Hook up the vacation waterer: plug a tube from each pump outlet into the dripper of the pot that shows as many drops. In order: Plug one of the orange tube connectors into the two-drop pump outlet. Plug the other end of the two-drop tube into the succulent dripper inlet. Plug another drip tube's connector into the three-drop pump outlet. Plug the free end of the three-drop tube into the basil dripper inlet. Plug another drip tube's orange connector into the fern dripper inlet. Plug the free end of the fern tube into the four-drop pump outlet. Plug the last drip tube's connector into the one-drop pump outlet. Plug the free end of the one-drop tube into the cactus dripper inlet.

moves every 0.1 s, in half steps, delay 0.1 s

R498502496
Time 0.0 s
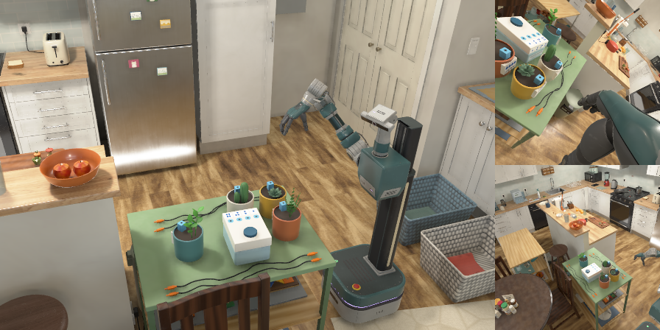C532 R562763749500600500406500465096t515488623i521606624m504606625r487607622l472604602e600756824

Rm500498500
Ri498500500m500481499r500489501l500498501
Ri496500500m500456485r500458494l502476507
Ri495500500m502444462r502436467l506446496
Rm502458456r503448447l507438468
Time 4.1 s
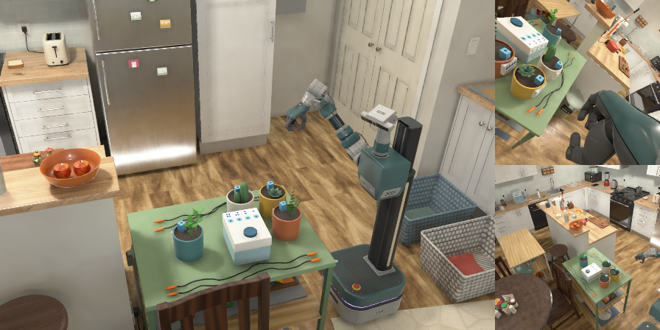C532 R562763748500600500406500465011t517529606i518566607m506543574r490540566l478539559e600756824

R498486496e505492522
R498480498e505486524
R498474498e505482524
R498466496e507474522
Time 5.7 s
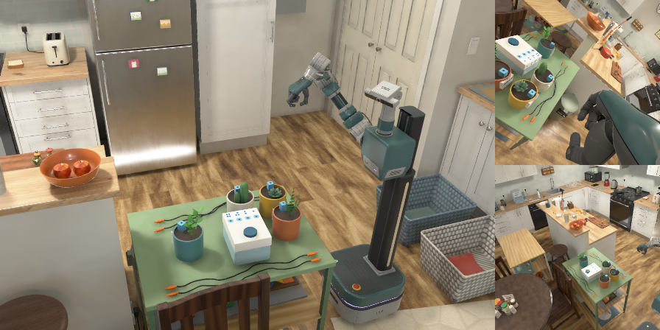C532 R562730748500600500406500465011t517529606i518566607m506543574r490540566l478539559e600723823

R498462496e505472524
R498464496e505472526
R496462496e507470524
R496464498e507472526
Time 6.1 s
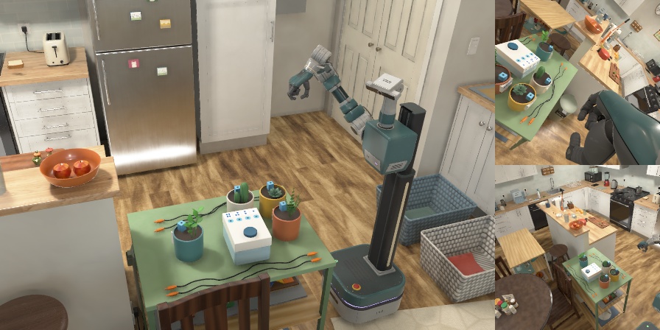C532 R562721748500600500406500465011t517529606i518566607m506543574r490540566l478539559e600715822

R498464496e505472526
R498460496e505470526
R498460496e507468526
R498460496e507468526
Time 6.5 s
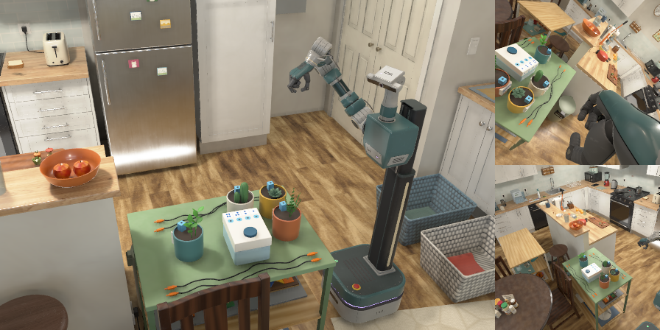C532 R562712748500600500406500465011t517529606i518566607m506543574r490540566l478539559e600706822

R498460496e507470526
R498462496e507472526
R498464496e507472526
R498462496e507470526
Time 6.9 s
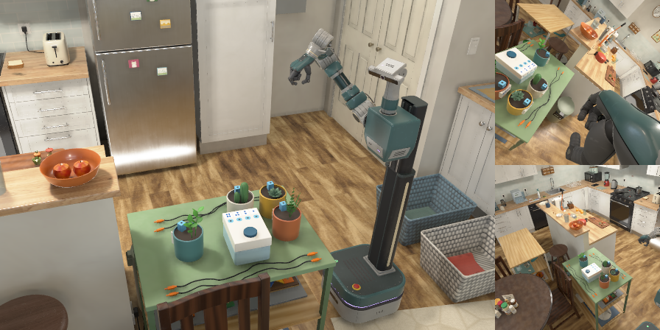C532 R562703748500600500406500465011t517529606i518566607m506543574r490540566l478539559e600697822

R498458496e507470526
R496460496e507470526
R496462496e507472526
R498464496e506474528
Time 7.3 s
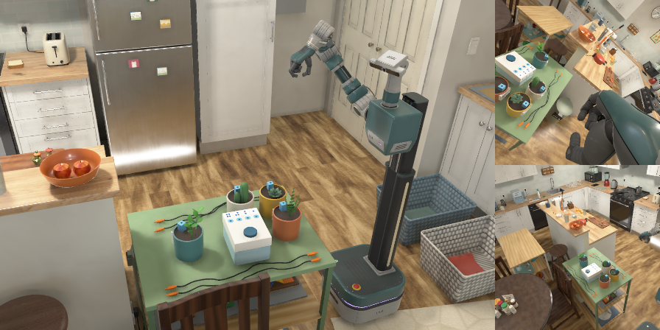C532 R562694748500600500406500465011t517529606i518566607m506543574r490540566l478539559e600688822

R498464496e506474528
R498464496e506472528
R498464496e506472528
R498462496e506472528
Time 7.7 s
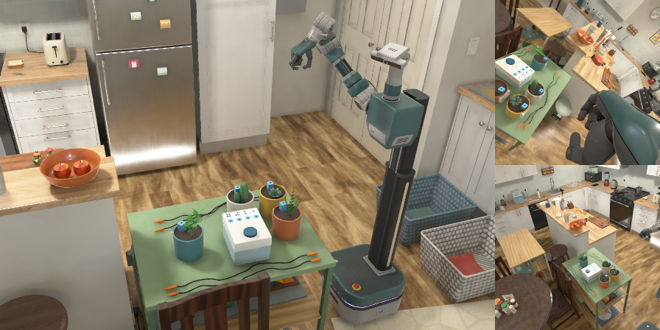C532 R562686748500600500406500465011t517529606i518566607m506543574r490540566l478539559e600681822

R496460496e507472526
R496462496e507472526
R498464496e506474528
R498464496e506474528
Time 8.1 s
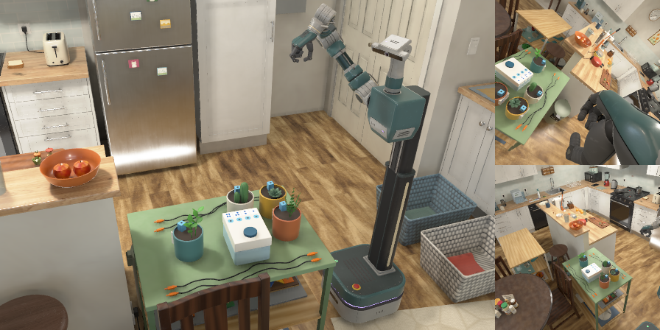C532 R562677748500600500406500465011t517529606i518566607m506543574r490540566l478539559e600670822

R498464496e506474528
R496466496e504474530
R496470496e504474532
R498476496e506480534
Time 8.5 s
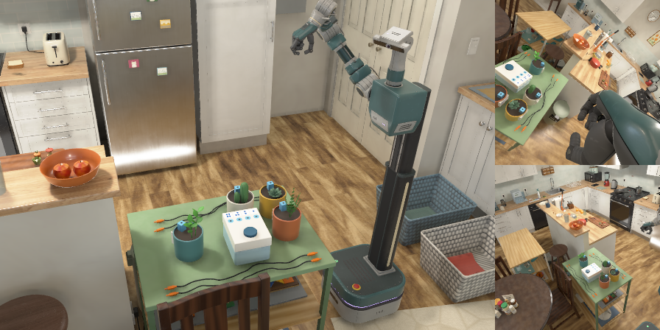C532 R562669748500600500406500465011t517529606i518566607m506543574r490540566l478539559e600662822

R498484496e506490532
R496490496e506500528
hold
hold
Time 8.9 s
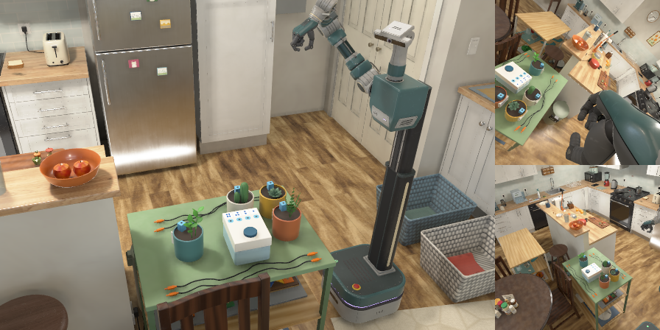C532 R562666749500600500406500465011t517529606i518566607m506543574r490540566l478539559e600659823

hold
hold
B500499501
R498500496 B502494507
B504485516
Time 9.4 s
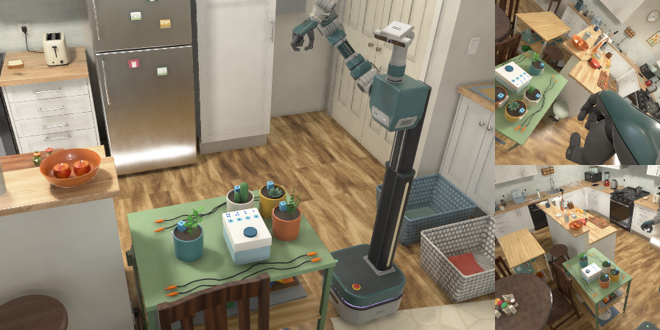C532 R562666748500600500407500464011t517529606i518566607m506543574r490540566l478539559e600659823

B507476525
B510469533
B512463539
B514459545
